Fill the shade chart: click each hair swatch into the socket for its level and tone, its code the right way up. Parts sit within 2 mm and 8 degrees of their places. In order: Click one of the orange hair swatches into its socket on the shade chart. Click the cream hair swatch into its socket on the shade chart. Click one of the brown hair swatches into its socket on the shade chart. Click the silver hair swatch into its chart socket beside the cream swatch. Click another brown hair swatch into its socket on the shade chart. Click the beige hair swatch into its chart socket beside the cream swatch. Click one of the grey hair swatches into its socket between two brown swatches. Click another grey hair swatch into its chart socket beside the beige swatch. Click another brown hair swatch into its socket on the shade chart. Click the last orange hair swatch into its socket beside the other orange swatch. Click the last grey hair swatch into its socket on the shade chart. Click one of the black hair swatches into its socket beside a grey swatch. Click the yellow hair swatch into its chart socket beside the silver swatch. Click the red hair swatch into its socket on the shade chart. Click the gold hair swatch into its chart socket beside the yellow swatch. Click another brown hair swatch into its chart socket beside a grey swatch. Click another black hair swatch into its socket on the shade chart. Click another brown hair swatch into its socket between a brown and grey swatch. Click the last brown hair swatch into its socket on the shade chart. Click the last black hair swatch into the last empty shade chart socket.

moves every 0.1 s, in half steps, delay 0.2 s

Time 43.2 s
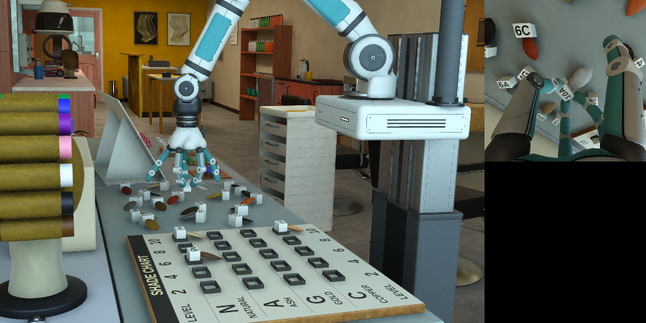C511 R468587637500600501525501403028t500479645i589471645m513518645r487518645l400467640e523438637

R540500382498498499500
R539498381
R539498381497498500500
R540498382
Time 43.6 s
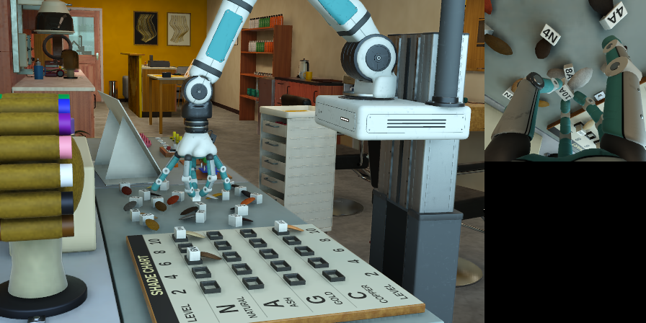C511 R476588611500600501527501404028t500479645i589471645m513518645r487518645l400467640e527437623

R540502387498498499500
R536508394
R529516414
R522520436497498500500
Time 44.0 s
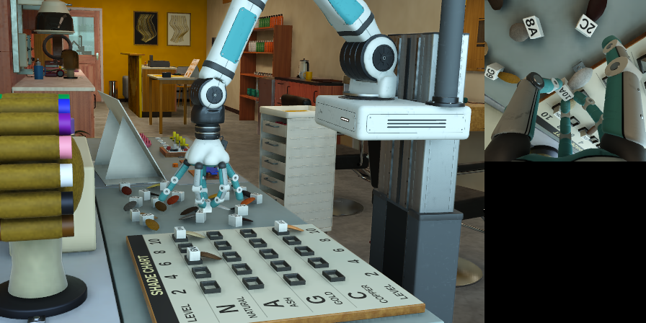C511 R485588586500600501528501404028t500479645i589471645m513518645r487518645l400467640e531439609

R511520463
R507518485t500523486i499501500m489481489r512482488l501501501
R502510497t500520489m491484491r510484491
R502504501r510484490
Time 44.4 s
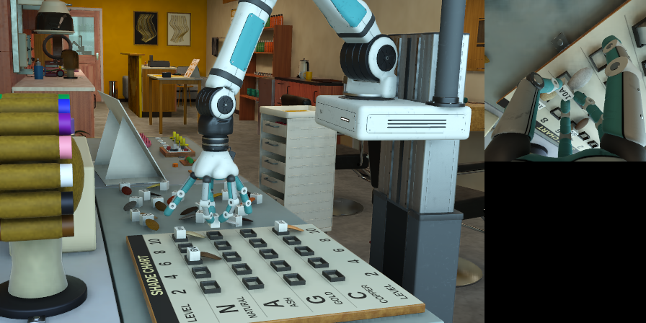C511 R488593573500600500529500404028t500479645i589471645m513518645r487518645l400467640e531442603

Rt500520488i501500500
Rl499499499
hold
Rr509485491
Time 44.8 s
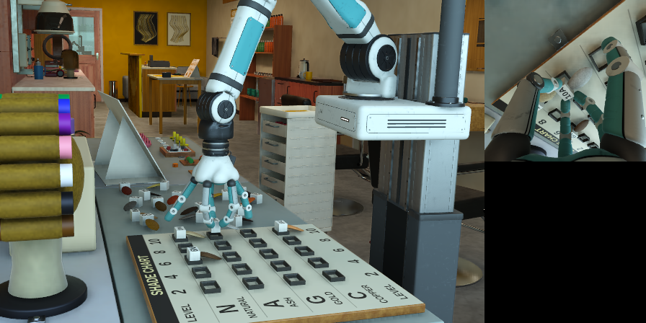C511 R489594573500600500529500404028t500478646i589471645m513518645r487518646l401468641e530443603

hold
hold
R502498504
hold
hold
R500498503
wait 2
R502502501500498500500
R503506500500496500500
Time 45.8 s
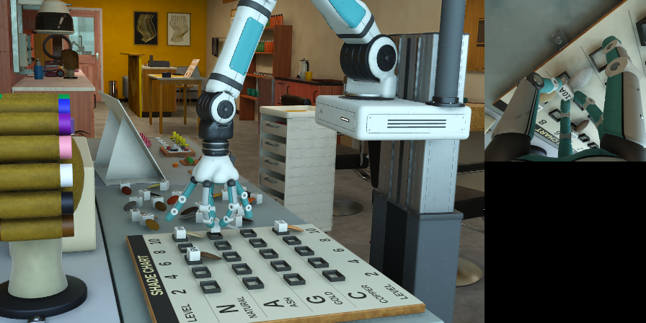C511 R489594573500600500529500404028t500478646i589471646m513518645r487518646l403468642e530443603

R503508500
R503510502
R502512504
R502514504
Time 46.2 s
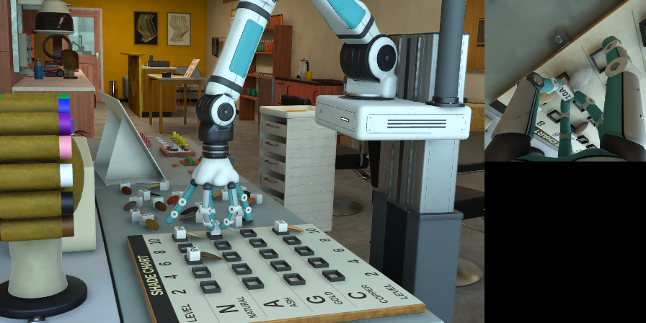C511 R489596573500600500530500405028t500478646i589471646m513518645r487518646l403468642e529444602

R502516501
R502518501t500519489
R502524501t500523486m489482489r511482488
R502528501t500526484m486481487r513481487
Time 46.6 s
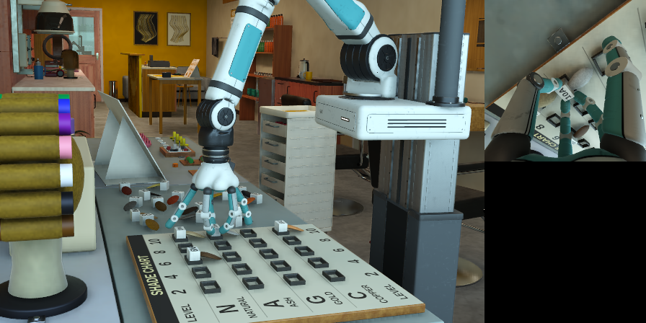C511 R489598573500600500530500405028t500478645i589471646m513518645r487518645l403468642e528446601

R500528503t500529481m484480485r515479485
hold
R502520501t500528481
R502510501m485479486
R502502501
